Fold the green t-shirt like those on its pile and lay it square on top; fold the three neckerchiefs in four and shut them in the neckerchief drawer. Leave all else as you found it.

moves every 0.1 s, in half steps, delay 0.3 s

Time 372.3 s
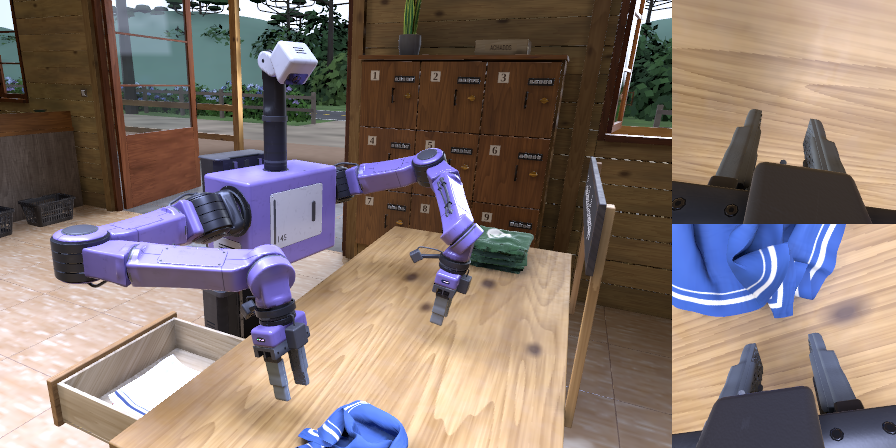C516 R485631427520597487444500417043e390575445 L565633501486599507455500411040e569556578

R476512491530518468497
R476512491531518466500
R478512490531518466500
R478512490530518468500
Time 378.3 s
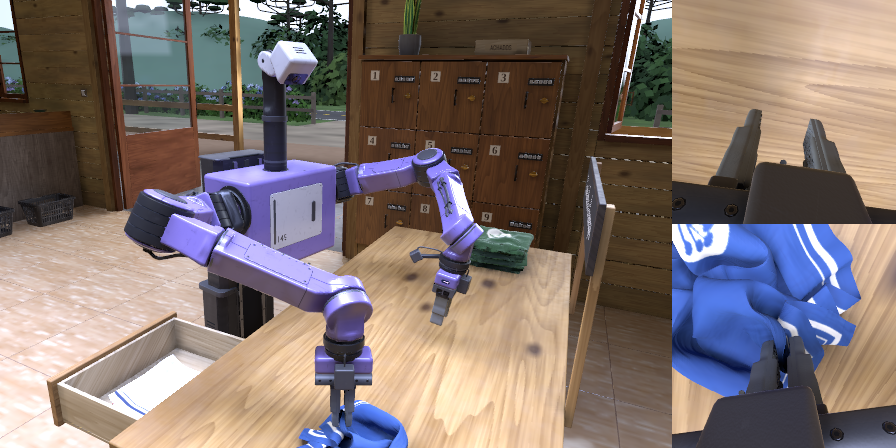C516 R506641421500600493400500497011e429556437 L565633501486599507455500411040e569556578

hold
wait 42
R502474505 L501492512495510496500
R502448510 L501484522492520490503
R504424515 L501476531489528486500
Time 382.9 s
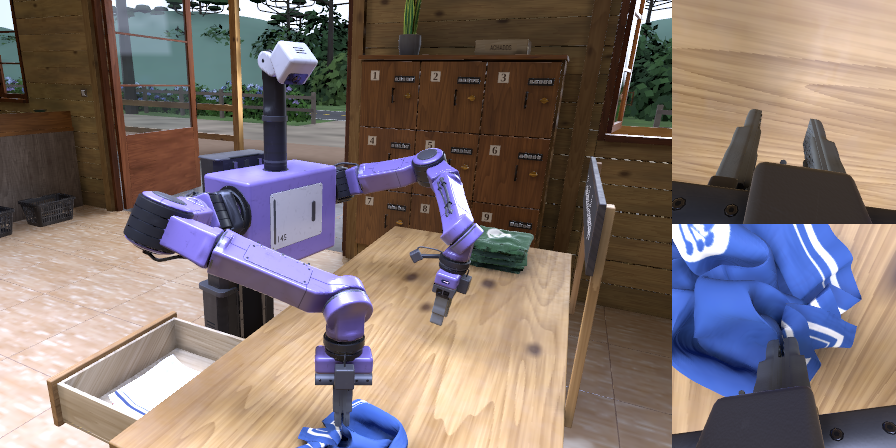C516 R506641421500600493400500497003e429557437 L565633501486599507455500411040e569556578

R503416517e487472509 L501474536488532483500
R505414518e489472510 L502472534488532483500
R505416518e491474509 L502474534488532483500
R506416516 L503474532487532485500
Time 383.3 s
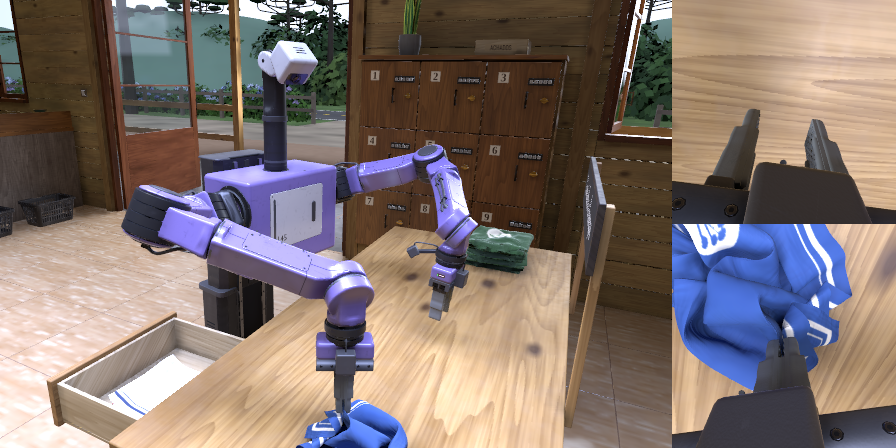C516 R507633422500600493400500497003e427554438 L565631504492600504446499416043e570554582

R503416517 L502474534487532485500
R503416517 L502474534487532485500e506498564
R504416520 L501474536485532484503e505504566
R508414535 L500474538483534485500e505512579
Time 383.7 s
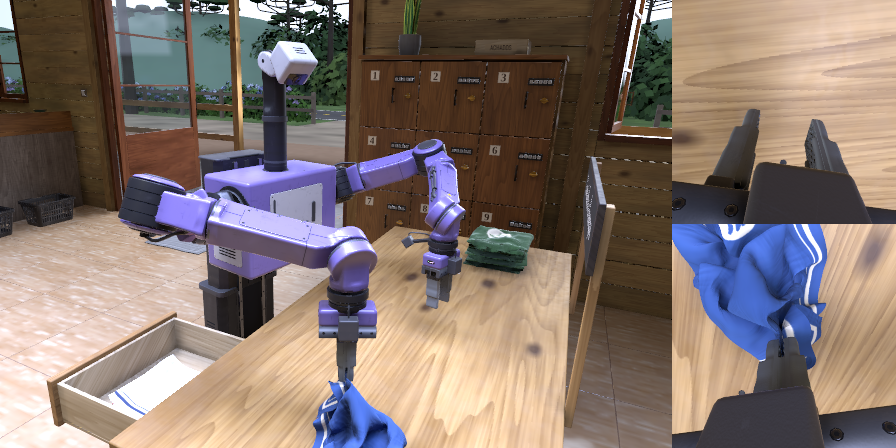C516 R508618425500600493400500497003e425548440 L566626510502600495429498429043e572551594

R514410551502500501500 L498474539477536487500
R516408565 L496476542475536488500
R518406572502500501500e514452526 L495476544474536490500
R517408574e515452529 L494474546474538490500
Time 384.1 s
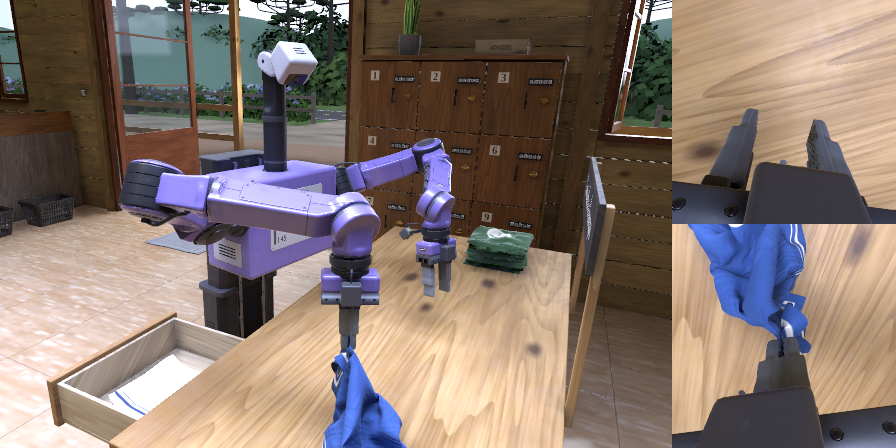C516 R509604430500600493400500497003e425542442 L566622516508598485417498444046e573552606

R517408574502500501500e516452532 L493474543474538490500
R518408572e519450535 L493474543472538489500
R517408574504500502500e520450538 L493474543472536489500
R517406574e520450542 L494474546471536491500
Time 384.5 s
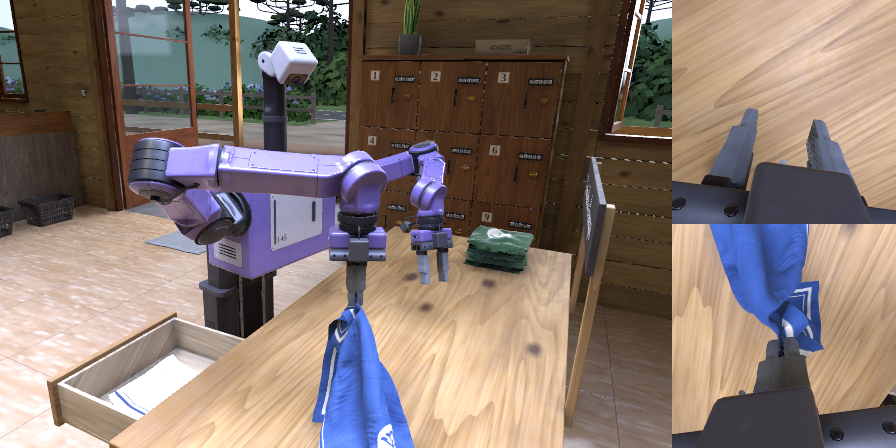C516 R512591440500600493400500497003e427537446 L565618523509595470408496460046e573555619

R517408574e521452545 L493474545473538492503
R518408572503500499500 L493474545474538490500
R518410572503500499500 L492474542473538492500
R517418569 L489478534471536496500
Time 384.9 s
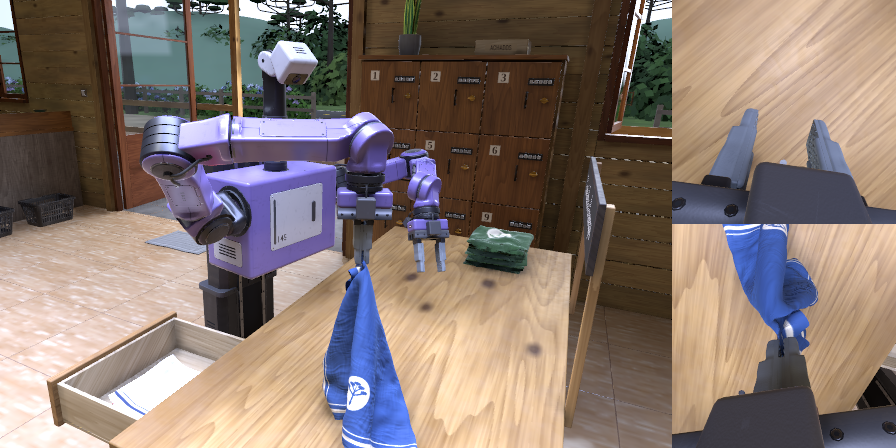C516 R514576451500600495400500497003e430528452 L565614530506588454402497481046e568563637

R513430568 L488482525471534502500
R514440566e520470542 L488484517469532506500
R513444563e521474540 L490486513470532508500
R514444561e523474541 L490484513470532508500
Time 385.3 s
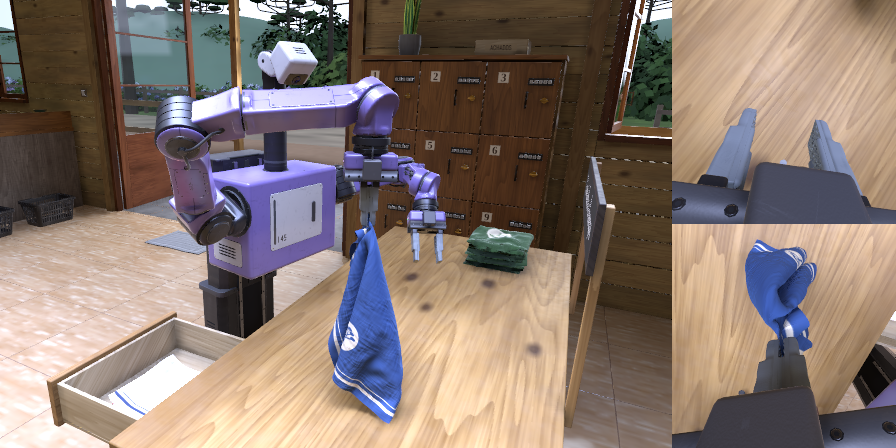C516 R517562463500600496400500497003e434521460 L563610536498580440400499502049e559571651

R513444563e521474545 L489484515470532508500
R513444563e522474548 L486484516470532508500
R512444565e523476550 L486484516470532508500
R513442563e523478550 L489484515468534507500
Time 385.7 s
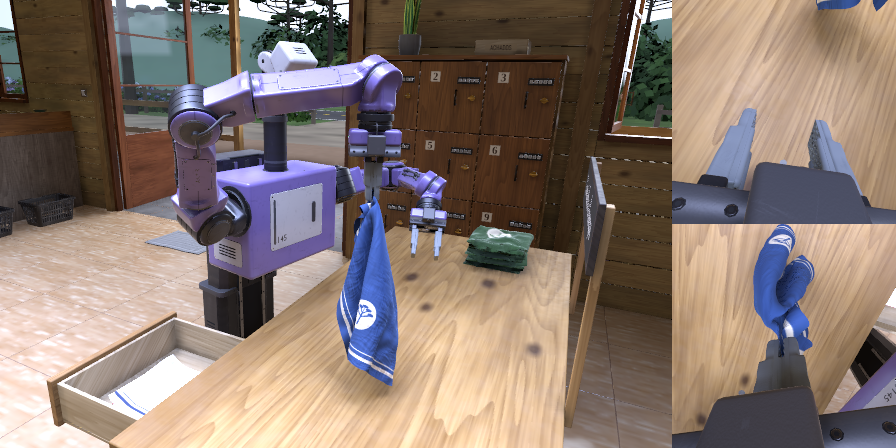C516 R520551474500600496400500498003e438515469 L561607539481567428403496522049e551577659

R513444563 L489484515468534507500
R513444563 L488484517468532507500
R512446560 L488484517470530508500
R510458551 L490486513477526507500
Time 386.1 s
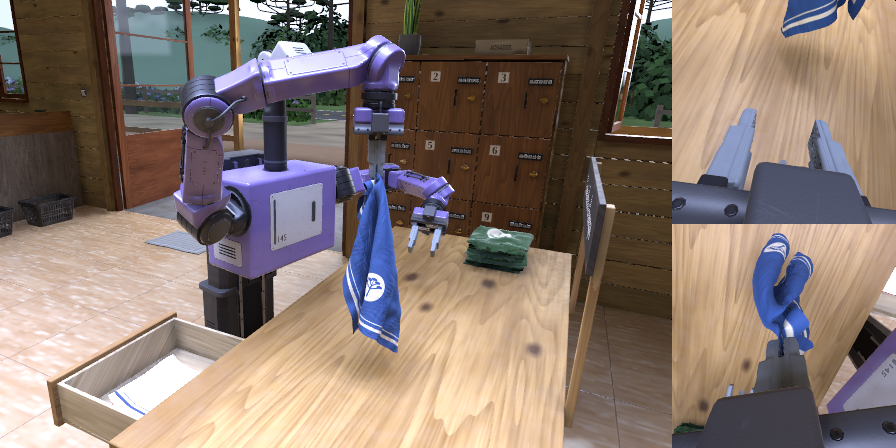C516 R522542485500600496400500497003e442511477 L559605541464553423409497541049e548579662

R507472536 L491492505484520506500
R505484527 L492496498489514506500
R504490520 L491500496491512505500
R504490520 L493500497493510506500
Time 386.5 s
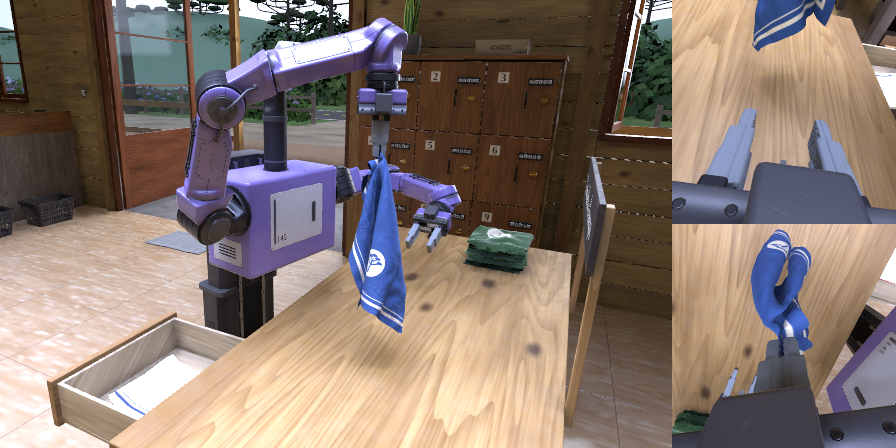C516 R524535494500600496400500497003e446509485 L557603544450540423416500554049e548580662

R504490520 L494500499494510504500
R504492515 L496500500
hold
L498500499
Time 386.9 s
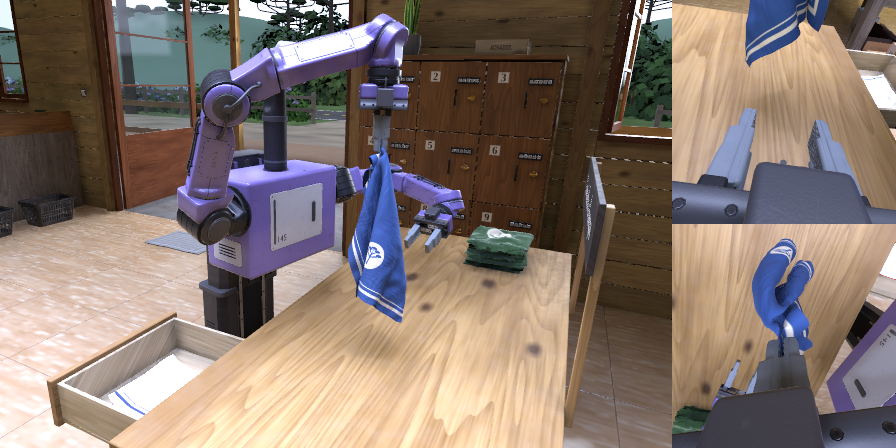C516 R525533496500600496400500497003e447508487 L556603543445536424419500559049e550579661

hold
hold
hold
hold
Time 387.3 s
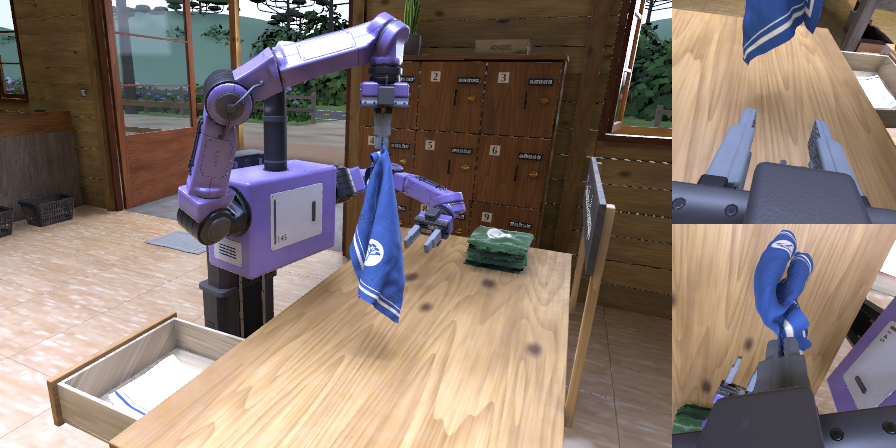C516 R525533498500600496400500497003e448508488 L556603543443534425420500560049e551579660

hold
hold
hold
hold
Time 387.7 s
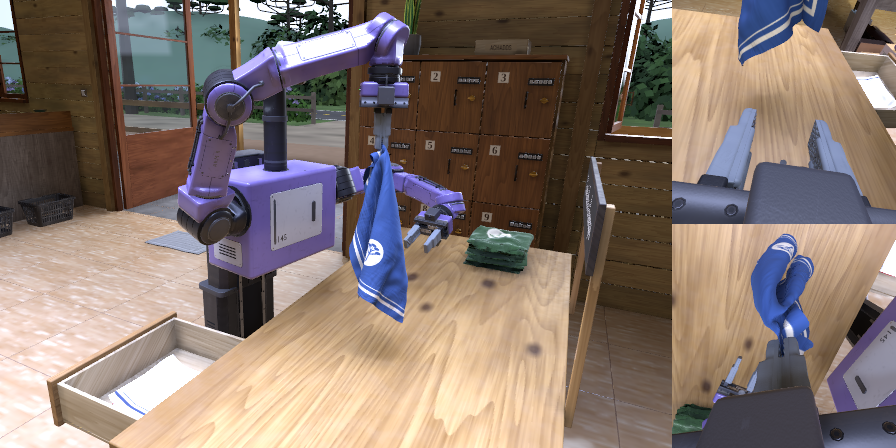C516 R525533498500600496400500497003e448508488 L556603543443534425420500560049e551579660

hold
hold
hold
hold
